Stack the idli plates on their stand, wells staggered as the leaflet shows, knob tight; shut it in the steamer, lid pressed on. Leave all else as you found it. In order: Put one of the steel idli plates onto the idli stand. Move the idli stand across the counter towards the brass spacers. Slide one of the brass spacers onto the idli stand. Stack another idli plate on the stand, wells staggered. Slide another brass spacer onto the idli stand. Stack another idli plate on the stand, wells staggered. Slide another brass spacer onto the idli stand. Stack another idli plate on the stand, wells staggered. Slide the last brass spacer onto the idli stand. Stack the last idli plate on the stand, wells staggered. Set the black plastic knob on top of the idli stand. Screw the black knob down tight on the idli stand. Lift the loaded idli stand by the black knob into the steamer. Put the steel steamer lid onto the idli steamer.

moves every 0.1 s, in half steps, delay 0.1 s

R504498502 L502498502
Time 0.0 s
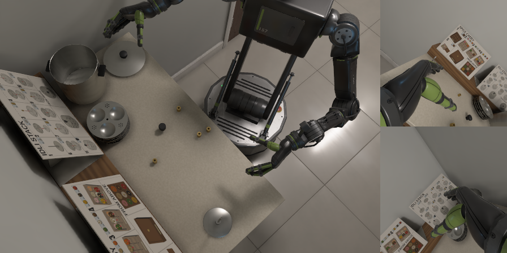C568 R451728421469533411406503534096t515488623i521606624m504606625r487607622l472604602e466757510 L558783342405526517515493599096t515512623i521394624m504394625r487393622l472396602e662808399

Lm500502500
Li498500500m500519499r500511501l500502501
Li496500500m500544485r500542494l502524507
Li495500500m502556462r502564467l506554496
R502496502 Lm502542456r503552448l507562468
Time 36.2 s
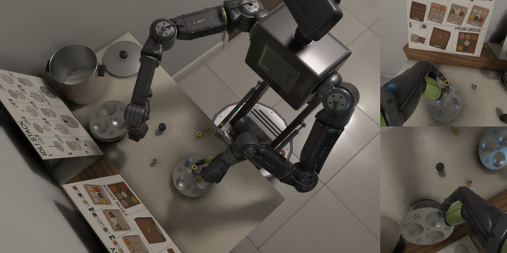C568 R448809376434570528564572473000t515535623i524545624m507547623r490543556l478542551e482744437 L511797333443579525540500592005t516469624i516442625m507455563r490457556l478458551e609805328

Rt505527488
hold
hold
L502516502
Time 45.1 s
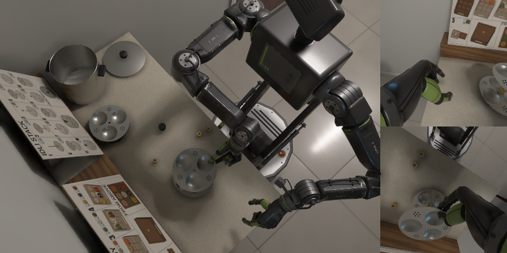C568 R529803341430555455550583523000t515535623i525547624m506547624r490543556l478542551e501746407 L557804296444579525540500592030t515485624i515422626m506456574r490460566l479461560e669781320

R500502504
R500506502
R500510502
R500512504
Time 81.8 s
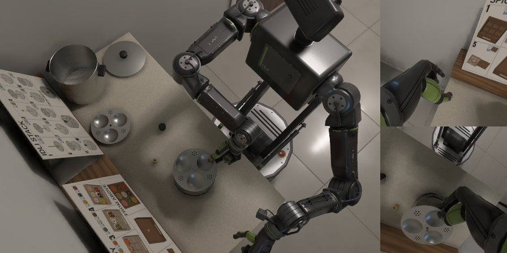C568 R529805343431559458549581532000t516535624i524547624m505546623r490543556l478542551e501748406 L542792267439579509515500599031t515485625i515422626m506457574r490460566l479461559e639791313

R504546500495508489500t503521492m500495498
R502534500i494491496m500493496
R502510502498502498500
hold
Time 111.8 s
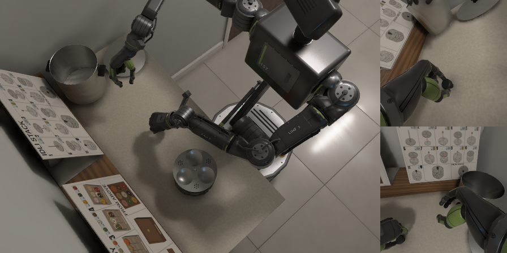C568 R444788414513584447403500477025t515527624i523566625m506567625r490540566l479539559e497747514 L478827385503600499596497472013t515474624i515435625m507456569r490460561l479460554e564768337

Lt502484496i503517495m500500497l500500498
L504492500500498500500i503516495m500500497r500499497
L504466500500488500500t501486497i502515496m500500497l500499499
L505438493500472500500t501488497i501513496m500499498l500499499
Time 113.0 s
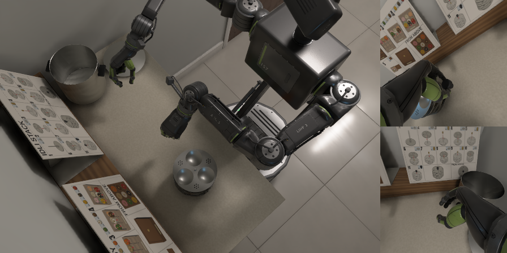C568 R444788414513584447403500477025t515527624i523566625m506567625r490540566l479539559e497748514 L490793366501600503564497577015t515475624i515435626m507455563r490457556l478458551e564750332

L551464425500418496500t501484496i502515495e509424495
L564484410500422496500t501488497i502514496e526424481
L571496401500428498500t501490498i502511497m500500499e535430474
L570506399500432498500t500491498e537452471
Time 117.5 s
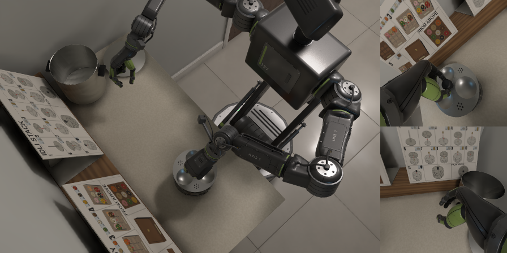C568 R444787413513584447403500477025t515527624i523566625m506567625r490540566l479539559e497748514 L510795333504600501587496549014t515475624i515436625m506455563r490457557l478459551e596729309

L498496504500584504500t501487497i502513497
L500496502500578504500t501488498i502511497
L500496502500574502500t501490498i501510497
L500496502500574502500t501491498i501508498e496528497
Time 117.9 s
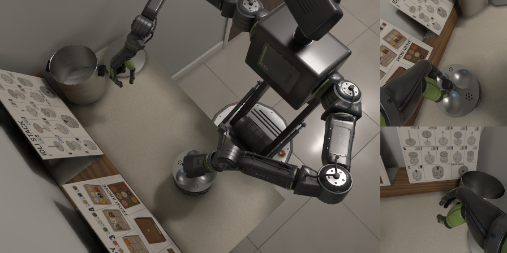C568 R444788413513584447403500477025t515527624i523566625m506567625r490540566l479539559e497748514 L510795333504600500599496489015t515475625i515436626m506455563r490457556l478459551e603733305

L502496504500578502500t501493498i501506498m500500501
L502496504500580502500t500494499i501505499m500501502r500500501l501500501
L504498503500584502500t500493499m500501503r500501502l501500502e459538513
L507498505498596502500t500489498i502510498m500501502
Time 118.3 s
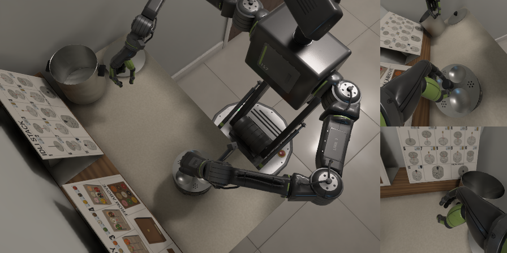C568 R444788413513584447403500477025t515527624i523566625m506567625r490540566l479539559e497747514 L510795334503600498581496442015t516476624i515435626m506455564r490457556l478459551e600741305

L507498505498608502500t500487497i502512497m500499500r499500500l501500500
L507500505500616502500t500489498m500499498l500500499e404518554
L508500503500618502500t500492498i501510497r500499498
L508500503498618502500t500493499i501508498r500499499
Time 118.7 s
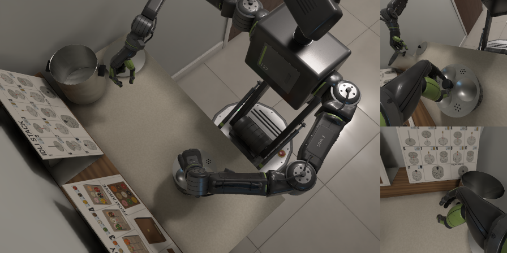C568 R444787414513584447403500477025t515527624i523566625m506567625r490540566l479539559e497747514 L510795335500600497505497400015t515475625i515435626m506455564r490458557l478459552e585747313

L510500501498612500500t500495499i501506499m500501501r500500501l500500501
L510500501498570500500t500494499i501506499m500501503
L508500499498524498500t500493498
L508500497496504498500r500500501
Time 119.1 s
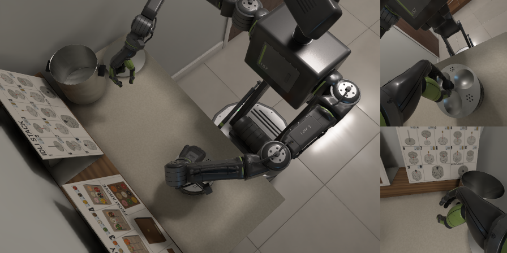C568 R444788414513584447403500477025t515527624i523566625m506567625r490540566l479539559e497747514 L511795335497600499444498417016t515477625i515436626m506456565r490458558l478459553e568747327

L506500497t500494499i500504499m500500501r500501501l501501501
Lt500495499i500503499m500500501
Lt500499500i500501500r500500499l500500501
L504498498t500501500i500499500m500500499r500499499l500499499
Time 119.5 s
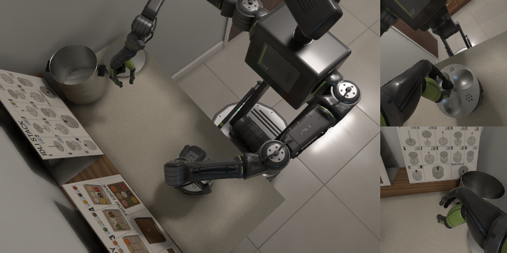C568 R444788413513584447403500477025t515527624i523566625m506567625r490540566l479539559e497747514 L511795335498600498444497418016t514477624i515435626m506456566r490459559l479460554e567747328

L504496498t501504500i500497500m500500499
L504496500498492500500t501506500i500496500
Re498502498 L502496500498450500500t501506500i501490499m500501503r500500502l500500502e532496464
L500496500500406500500t500501500i500493499m500500505r500499504l500500503
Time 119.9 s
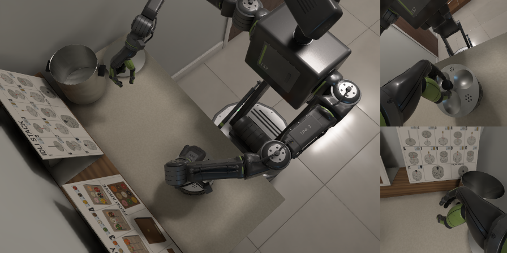C568 R444788414513584447403500477025t515527624i523566625m506567625r490540566l479539559e497747514 L510795335498600497450496414022t515481624i515432626m506456566r490458558l478459553e568747328

Re498502498 L502494496502386500500t500498500i500496499m500500506r500502506l501502505e591502420
L502496498502382500500m500500505l501502503
L500496500502384500500i500501500m500500504r500500502l500500502e594486442
Re500502498 L498494500502390500500r500500502l500500502
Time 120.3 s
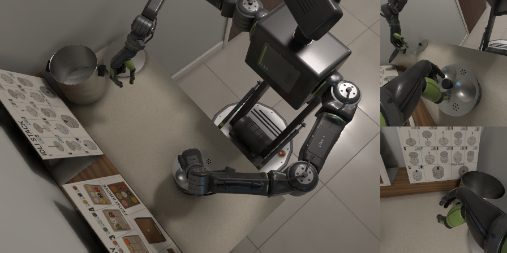C568 R445787413513584447403500477025t515527624i523566625m506567625r490540566l479539559e497747514 L510795335502600496531495405024t515480624i515426625m506457572r490459564l479461558e586747312

L500494500502400500500
L500494500500410502500e550452484
L502500498500418502500r500501501
L502496498502424502500
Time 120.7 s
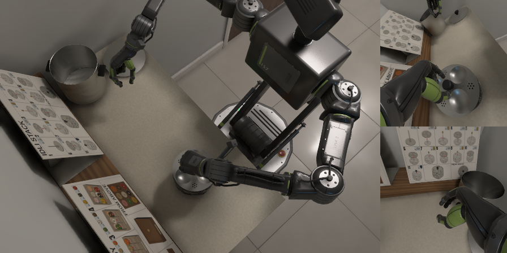C568 R444788414513584447403500477025t515527624i523566625m506567625r490540566l479539559e497748514 L510794335504600497582495443023t515480624i515427625m506457574r490459565l478460559e600738306

L502496500502426500500e503440512
L504498500500428500500
L504500500500426498500e487482510
L504500498502420498500e478514505
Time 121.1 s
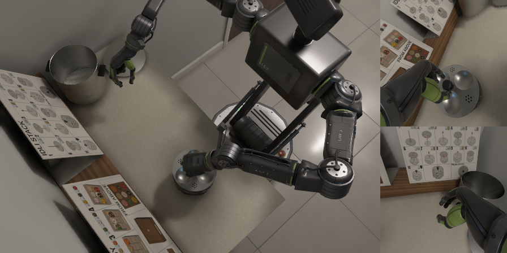C568 R444787414513584447403500477025t515527624i523566625m506567625r490540566l479539559e497747514 L510794334504600500600496503023t515480624i515427625m506457574r490460566l478460559e602726308

L504498498500414500500
L502498498500404498500
L504500498500390498500
L504498498500382498500e418488552
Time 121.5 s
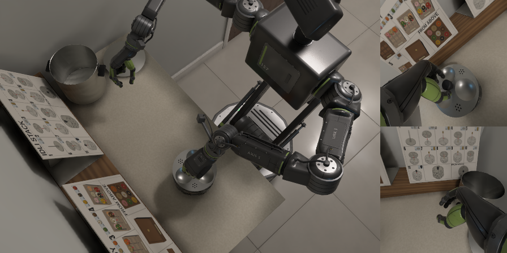C568 R444788413513584447403500477025t515527624i523566625m506567625r490540566l479539559e497748514 L510794333503600503575496566023t515480624i515427625m506457574r490460566l478460559e595726310

L506498499500380496500
L508498499500380496500e419508560
L508500501500384496500e428518557
L508498501500422496500e452516540
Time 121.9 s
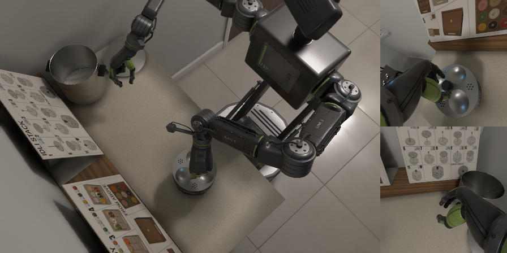C568 R444788414513584447403500477025t515527624i523566625m506567625r490540566l479539559e497748514 L510794333499600503495496600023t515480624i515427625m506457574r490460566l478460559e578725322

L506498503500468498500
hold
hold
L504502502t500496500i500503500
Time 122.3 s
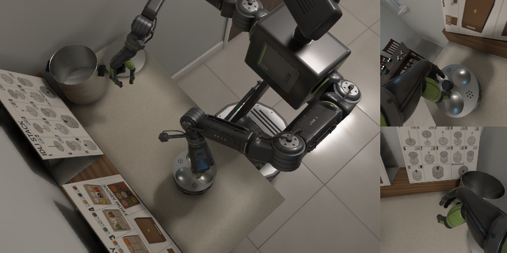C568 R444787413513584447403500477025t515527624i523566625m506567625r490540566l479539559e497748514 L511794333499600503471497596023t515480624i515427625m506457574r490460566l478460559e573727326

L504504502t500495500i500504500
Lt500495500
L504500500t500501500i500504500
L504500500t500501500i500504500
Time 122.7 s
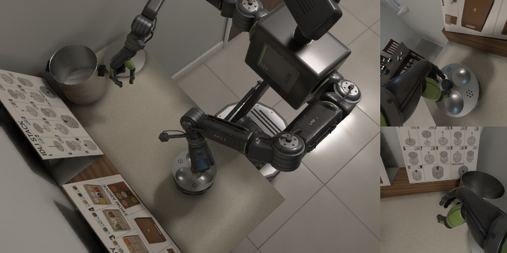C568 R444788414513584447403500477025t515527624i523566625m506567625r490540566l479539559e497748514 L511795334499600503471497596018t515477625i515430625m506457574r490460566l478460559e572728326

L504500500500508500500i500504500
L500498500502550502500t500498500i499500500
L498496498502594502500t501490498i501507498m500500499r500500499l501500499e552480460
L500496500500614502500t502478494i503518494m500500497r500500497l501500498
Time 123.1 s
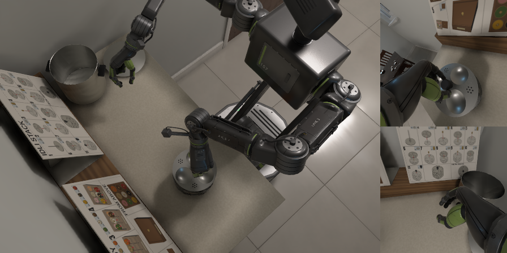C568 R444788414513584447403500477025t515527624i523566625m506567625r490540566l479539559e497748514 L510795333500600504497496600017t515477625i515433625m507457574r490460566l478460559e575727324

L502498502500618502500t503468489i505528489e574494447
L500496502500618504500t501469489i504527489m500500497r500500497l500500497
L500496502500616504500m500500497r500500497e577512452
L498496502500604504500t504471489m500500497l500500498e559508469
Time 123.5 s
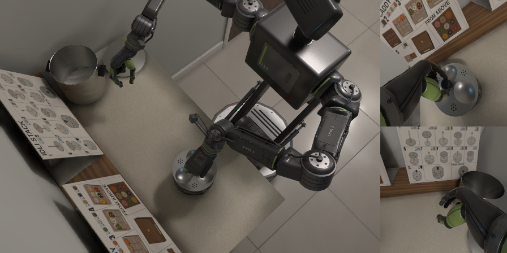C568 R444787413513584447403500477025t515527624i523566625m506567625r490540566l479539559e497748514 L510795334503600503568496574012t515473624i522436625m507457571r490460563l479460557e591726313

L498494504500588504500t510472489i494526488m500500497r500500497l501499498
L498494504500580504500t513472490m500500497l501499498e532516482
L500494502500576504500t514472490m500500497r500499497l500499498
L502494498500572502500t512472490i503524491m500500497r500499497l500500498
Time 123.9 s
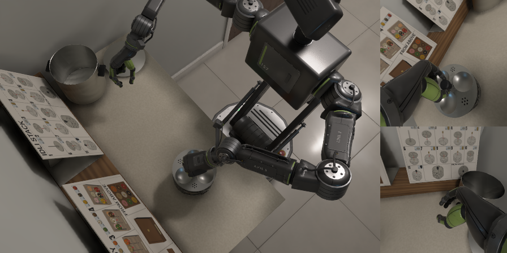C568 R444788414513584447403500477025t515527624i523566625m506567625r490540566l479539559e497748514 L510796335504600500600496504013t514474624i515436625m507457567r490460560l479459554e601728307

L504496500500572502500t506478493i503517494m500500497l500500498e503536492
L504496502500574502500t500484495i502513496m500499498l500499498
L504496503500576502500t496489497i501511497r499499499
L504496503500580502500t495490498i502510497m500499499e465542508
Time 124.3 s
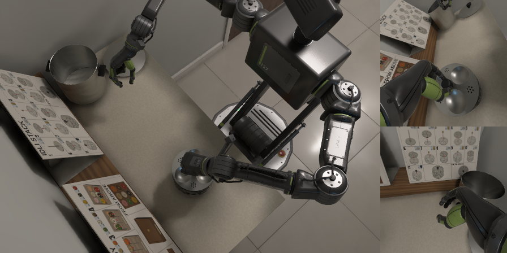C568 R444788413513584447403500477025t515527624i523566625m506567625r490540566l479539559e497748514 L510796335504600498587496451012t522473624i515434625m507456563r490459557l478459551e602736305

L506496501500590502500t496488497i502513496r500499499
L506498501498600502500t498484495i503517494r500498499
L506498501498610502500t498482494i503520493e415520547
Re498498498 L506498501500616502500t499480494i504522492
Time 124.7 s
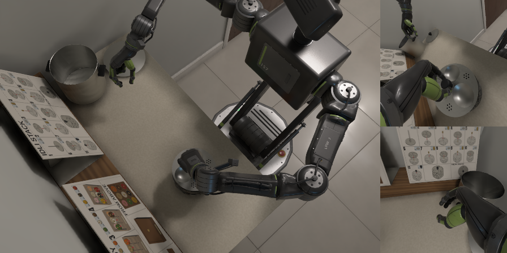C568 R444788414513584447403500477025t515527624i523566625m506567625r490540566l479539559e497748514 L510796335502600497544496410013t519473624i515434625m507455563r490458556l478458551e592745309

L508498501498618500500t499476492i504526490
L508500501498618500500t500474491i505528489
L508498501498588500500t499473491
L508498501498540500500
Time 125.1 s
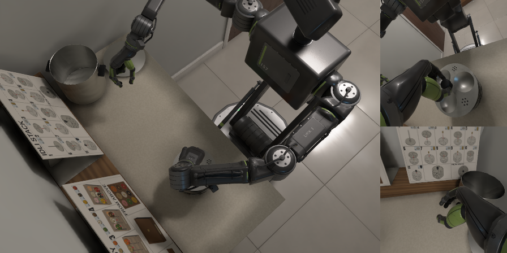C568 R444788413513584447403500477025t515527624i523566625m506567625r490540566l479539559e497747514 L510795335498600498452497412013t519473624i515435625m507455563r490457556l478458551e571746324

Lt499474491i503525490
Lt501475492i502524491
L506498499498500498500t502478493i501521492
Lt502489497i501510497
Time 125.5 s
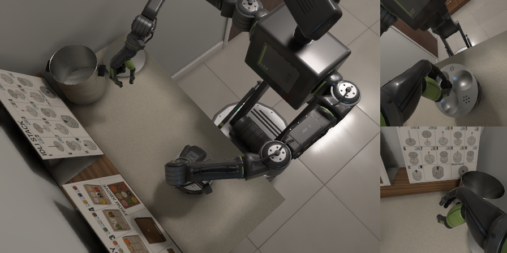C568 R444787413513584447403500477025t515527624i523566625m506567625r490540566l479539559e497747514 L511795335498600498444497417013t515473624i517435625m507455563r490457556l478458551e568746327

L504496500t501500500i501500500
Lt501502500i502498500
Lt500504500i501496500
L502494500500468500500t500506500i500494500m500501503r500502502l500501502
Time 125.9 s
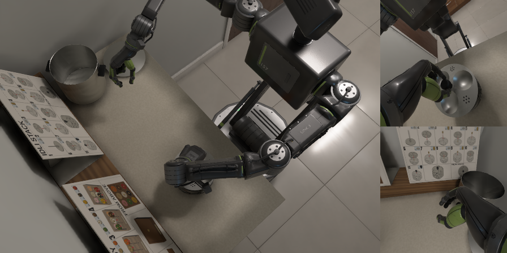C568 R444788414513584447403500477025t515527624i523566625m506567625r490540566l479539559e497747514 L511795335498600497444497417016t515475624i517433625m507455563r490457556l478458551e568746328

L498494502500420500500i499494500m500501507r500501504l501502503e554500445
L500496502500392500500t500503500i499497500m500502507r500502507l501502505
L500494500500382500500i499499500m500500506l500501503e596498424
L500494500502382500500t500499500i499500500m500500505r500500504
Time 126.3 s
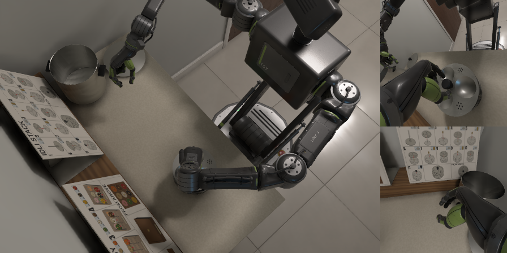C568 R444788413513584447403500477025t515527624i523566625m506567625r490540566l479539559e497747514 L510795336500600495500495400023t515480624i516427625m507457569r490459561l479460555e578746318

L500496500502388500500r500500502l500500502e587478453
Re500510498 L500500500502396502500r500500502
L500496502502408502500m500500501r500500502
L500492500502418502500r500500502l500500502e535440494
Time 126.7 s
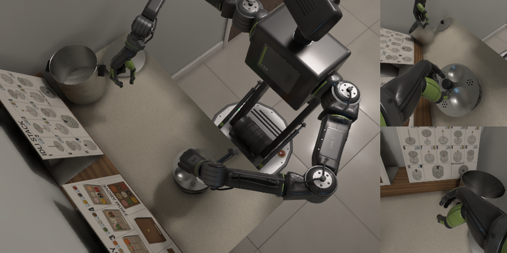C568 R444787414513584447403500477025t515527624i523566625m506567625r490540566l479539559e497748514 L510795336503600497573495432023t515480624i515427625m507457573r490459564l478460557e597741307

L502502498502424500500r500501501
L502496498500426500500
L504496500500430500500
L504498500502430500500e490462515
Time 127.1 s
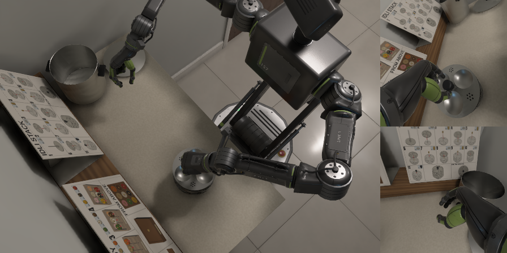C568 R444788413513584447403500477025t515527624i523566625m506567625r490540566l479539559e497748514 L509795335504600499598496483023t515480624i515427625m507457574r490460566l478460559e602728307

L504500500502426500500l501501501e487498506
L504500498500422498500e480530498
L503500496500414498500e463532507
L504498498500400498500
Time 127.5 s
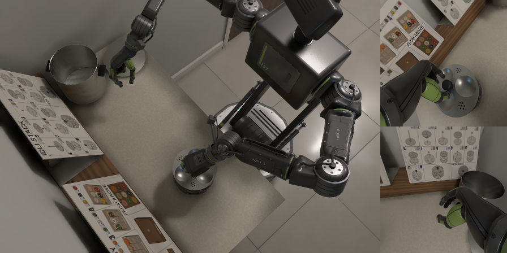C568 R444788414513584447403500477025t515527624i523566625m506567625r490540566l479539559e497748514 L510795335504600502592496539023t515480624i515427625m507457574r490460566l479461560e599726309

L504498500500388498500
L504498500500382498500e416492554
L506500499500380496500
L508498499500380496500e421506562
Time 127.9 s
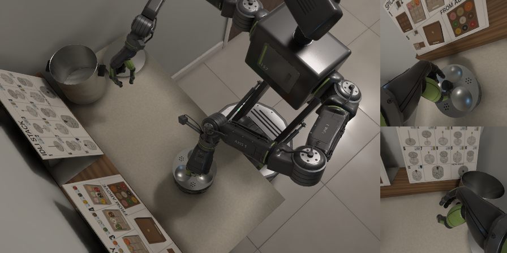C568 R444788414513584447403500477025t515527624i523566625m506567625r490540566l479539559e497748514 L510795334501600504543496590023t515480624i515427625m507457574r490460566l479461560e585726316

L508498501500392496500e433508559
L506498501500436498500e460506537
hold
L506498499
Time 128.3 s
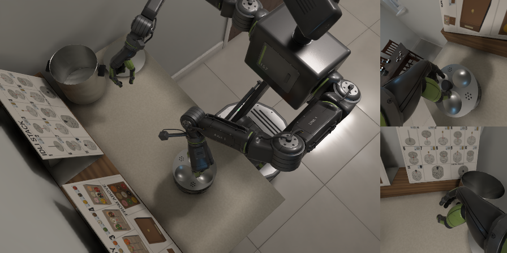C568 R444788414513584447403500477025t515527624i523566625m506567625r490540566l479539559e497748514 L510795334498600503472496596023t515480624i515427625m507457574r490460566l479461560e572728326

hold
Lt500495500i500504500
L502502502
L504504503i500504500
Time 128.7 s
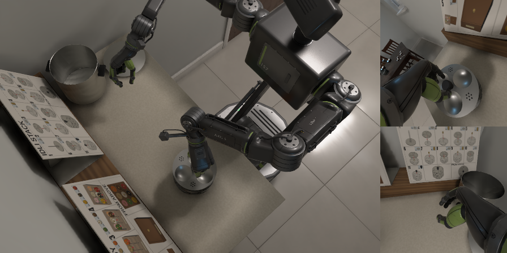C568 R444787413513584447403500477025t515527624i523566625m506567625r490540566l479539559e497748514 L511794334499600503472496596020t515478624i515428625m507457574r490460566l479461560e572728327

L506502501500498500500t500502500i500504500
Li500504500
L504500498t500499500i499500500
L502500500500512500500t501489498i501507498m500500499r500500499l500499499
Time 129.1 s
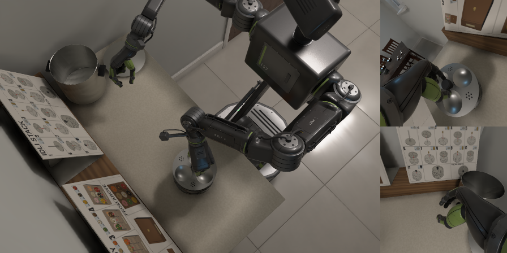C568 R444788414513584447403500477025t515527624i523566625m506567625r490540566l479539559e497748514 L511795335499600503471496596018t515478624i515433625m507457574r490460566l479461560e572728327

L500498500500556500500t501478495i502517495m500500497r500500497l500500498
L500496498500598502500t502469490i504527490l501500497e551482458
L500496498500614504500t503470489i505527489m500500497r500500497l501500497
L500496500500618504500t503469489i505528489m500500497r500500497e572492449
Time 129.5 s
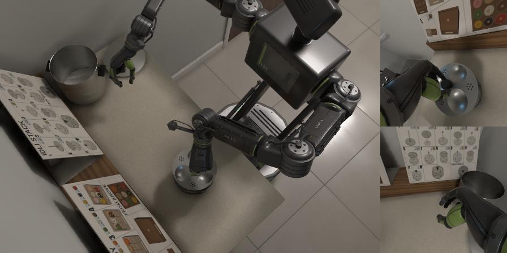C568 R444787414513584447403500477025t515527624i523566625m506567625r490540566l479539559e497748514 L510796335501600504521496598013t515474624i515435625m507457571r490460563l479461557e578726321

L498496502500618502500i505527489m500500497r500500497l501500497
L497496504500614502500i501528488m500500497r500500497l500500498
L498494504500600504500t505471489i503526489m500500497r500500497l500500498e560510466
L500494502502588504500t504474492i504522492m500500497r500499497l500500498e548502478
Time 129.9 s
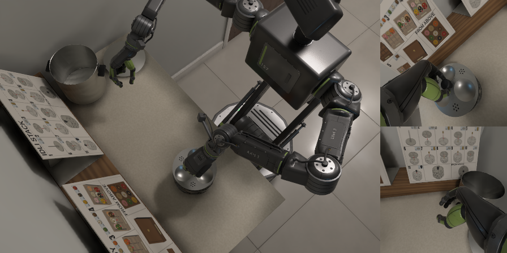C568 R444788413513584447403500477025t515527624i523566625m506567625r490540566l479539559e497748514 L510796335504600501588496548013t515474624i515435625m507457567r490460560l479461554e594727311

L500494502502582504500t503479494i502519494m500500497l500499498
L500494504500576504500t504478493i498521492
L502494500500572504500t503479493i501520493m500499498r499499499l500499499
L502494500500572502500t502482495i502516495l500499499e499530494
